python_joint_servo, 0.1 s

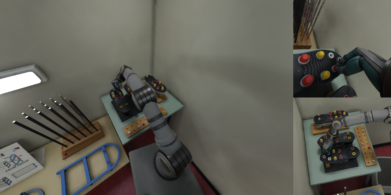R joints -18 48 -16 60 46 49 -62, 636 175 947, 2 1 -100, 66 75 2, 0, tips 12 32 104, 20 42 105, 5 47 105. Torso joints 520. Base. Camera 11 134 1490, 63 -21 -75, -32 -95 0
arm.servo_j([-0.311, 0.844, -0.271, 1.049, 0.809, 0.861, -1.082])
arm.gripper.move(0.000)
arm.move_thumb(0.012, 0.032, 0.104)
arm.move_index(0.020, 0.042, 0.105)
arm.move_middle(0.005, 0.047, 0.105)
torso.move(0.520)
base.move(0.000, 0.000, 0.000)

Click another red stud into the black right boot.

arm.servo_j([-0.316, 0.808, -0.282, 1.059, 0.786, 0.897, -1.056])
arm.gripper.move(0.013)
arm.move_thumb(0.013, 0.024, 0.104)
arm.move_index(0.022, 0.056, 0.106)
arm.move_middle(0.006, 0.055, 0.105)
torso.move(0.519)
